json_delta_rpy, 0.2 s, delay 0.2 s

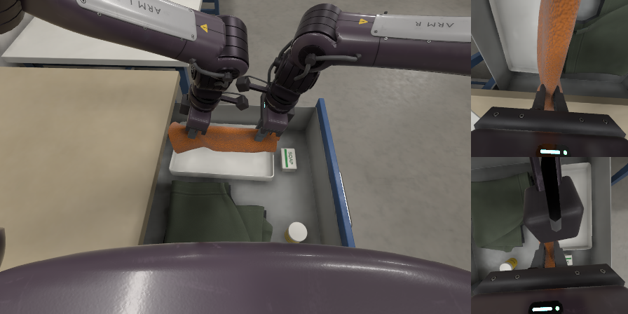R 472 -63 243, 1 25 -97, 100 -5 0, 16. L 481 114 241, 2 34 -94, -100 5 0, 14. Base. Head 0 60. Camera 123 -1 731, 49 0 -87, 0 -100 0

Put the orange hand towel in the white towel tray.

{"right": {"position": {"x": 12.9, "y": -2.0, "z": -12.7}, "grip": 0.08}, "left": {"position": {"x": 14.7, "y": -0.8, "z": -12.5}, "grip": 0.07}}
